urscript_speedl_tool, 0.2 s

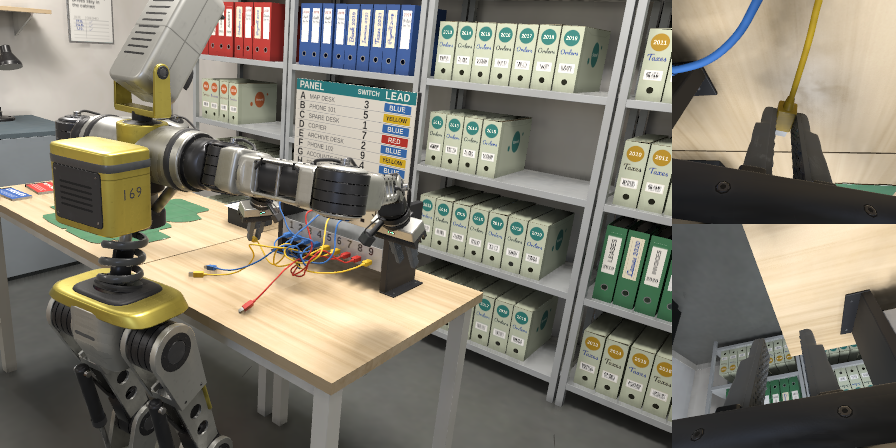R 192 461 1238, 32 87 38, -76 0 65, 29. L -209 568 1647, -18 93 33, -87 1 -49, 15. Base. Camera 647, 2 30 95, 100 -7 0

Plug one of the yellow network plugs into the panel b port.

speedl(in_tool([0.000, 0.000, 0.000, 0.00, 0.00, 0.00]), a=5) # right
rq_move(188) # right
speedl(in_tool([-0.045, 0.000, -0.186, -0.01, 0.00, 0.03]), a=5) # left
rq_move(255) # left
set_base([0.000, 0.000, 0.00])
